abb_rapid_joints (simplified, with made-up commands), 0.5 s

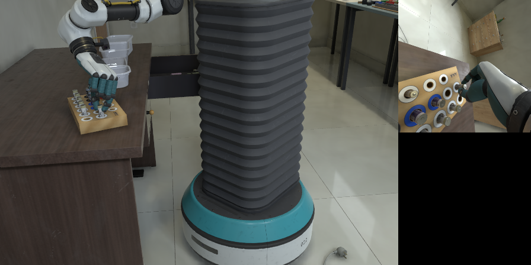R joints 47 -8 50 34 -83 -105, 613 -34 792, 33 9 -94, -23 97 1, 2, tips 16 34 124, 16 59 125, 7 44 67, -10 42 59, -21 41 54. Torso joints 343. Base. Camera 1106 797 1141, -65 -63 -42, -68 73 -3
MoveAbsJ [47.4,-8.4,49.6,34.2,-83.1,-105.4], v10, fine, tool0;
g_MoveTo 2.4;
Set_thumb [15.9,34.1,124.2];
Set_index [15.6,59.2,125.4];
Set_middle [6.6,43.8,67.0];
Set_ring [-9.7,42.3,59.1];
Set_little [-21.4,40.5,53.8];
Set_torso [343.3];
Set_base [0.0,0.0,0.0];

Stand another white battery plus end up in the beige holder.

MoveAbsJ [47.6,-8.3,49.3,34.2,-82.9,-105.5], v10, fine, tool0;
g_MoveTo 3.2;
Set_thumb [15.9,32.5,124.2];
Set_index [15.6,59.8,125.4];
Set_middle [6.5,43.8,66.3];
Set_ring [-9.7,42.3,59.0];
Set_little [-21.0,40.5,53.5];
Set_base [-0.1,0.1,0.0];
